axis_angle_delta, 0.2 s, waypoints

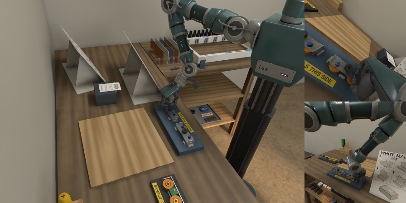R 201 -372 41, 0 0 -100, 87 -49 0, 1, tips 19 36 105, 18 58 108, 6 45 63, -10 42 56, -22 42 51. Base. Camera 968 119 754, -63 -49 -60, -64 77 4

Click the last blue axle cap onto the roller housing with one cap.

position: 0.0 0.0 -0.2; rotation: 0.31 0.94 -0.13 0.2; gripper: 0.0; thumb: 0.2 1.7 -1.0; index: 0.5 -1.9 -1.2; middle: 0.0 0.0 -0.1; ring: -0.1 0.1 -0.1; little: 0.0 0.0 0.0
base: 0.0 0.0 0.0
